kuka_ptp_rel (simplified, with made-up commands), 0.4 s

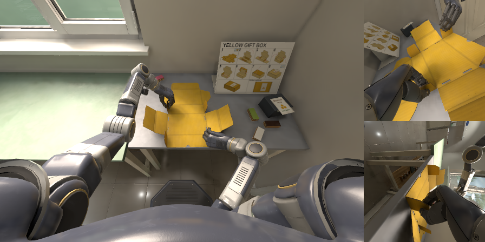R joints 66 -27 -31 118 44 -89 -146, 381 -148 51, 75 3 -67, -4 100 0, 0, tips 16 42 122, 20 55 124, 5 55 124, -12 54 121, -28 55 109. L joints 2 57 -12 32 47 -92 -81, 577 84 45, -16 0 -99, -3 100 0, 0, tips 15 -38 125, 21 -52 126, 4 -53 125, -13 -53 122, -28 -52 110. Torso joints 578. Base. Head 0 58. Camera 102 0 645, 53 0 -85, 0 -100 0

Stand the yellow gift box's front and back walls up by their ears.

R: PTP_REL {A1 -0.02, A2 1.49, A3 -1.58, A4 0.03, A5 -1.07, A6 -0.57, A7 3.14}
R: SET_thumb({thumb_x 0.6, thumb_y 2.1, thumb_z -0.2})
R: SET_index({index_x -0.4, index_y -1.2, index_z -0.7})
R: SET_middle({middle_x -0.2, middle_y -1.8, middle_z -0.4})
R: SET_little({little_x -0.8, little_y -1.0, little_z 0.0})
L: PTP_REL {A1 0.41, A2 -1.72, A3 0.01, A4 3.31, A5 -0.05, A6 -0.06, A7 0.05}
L: SET_thumb({thumb_x 2.6, thumb_y -19.2, thumb_z -9.9})
L: SET_index({index_x -1.4, index_y 10.5, index_z -4.3})
L: SET_middle({middle_x 0.8, middle_y 5.9, middle_z -2.9})
L: SET_ring({ring_x 0.5, ring_y 2.9, ring_z -1.2})
